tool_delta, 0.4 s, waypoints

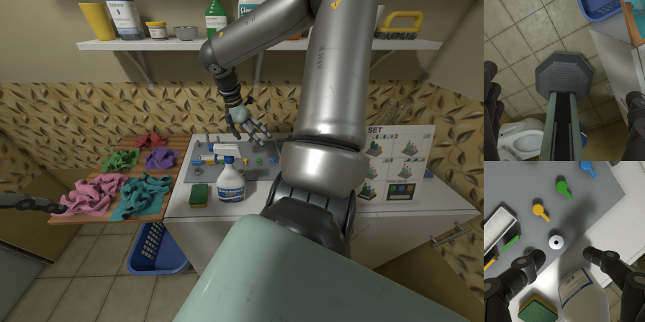R 11 367 538, 25 97 3, 80 -19 -56, 38, tips 0 -29 145, 23 102 129, 0 27 146, -23 98 133. L -390 276 102, 0 100 0, 49 0 87, 126, tips 0 76 145, 23 -74 147, 0 -74 147, -23 -74 147. Base. Head -61 42. Camera 1407, 0 68 74, 100 0 0

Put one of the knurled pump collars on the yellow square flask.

R463487557515487485501t500500500i500500500m500500501r500505495 L500501500500500500500 B500500500
